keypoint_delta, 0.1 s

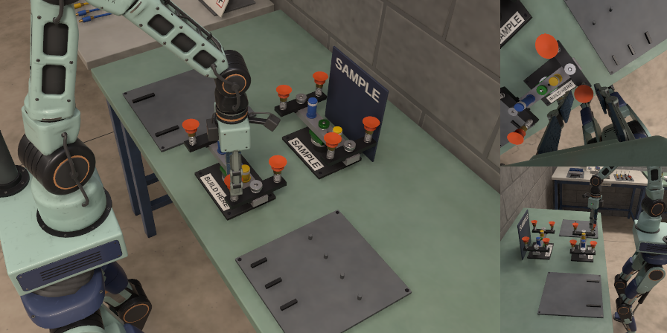R -39 917 862, 0 100 0, 17 0 -99, 51. Base. Camera 1935, 0 72 70, 100 0 0

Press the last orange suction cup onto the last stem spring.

R500474502 B500500500
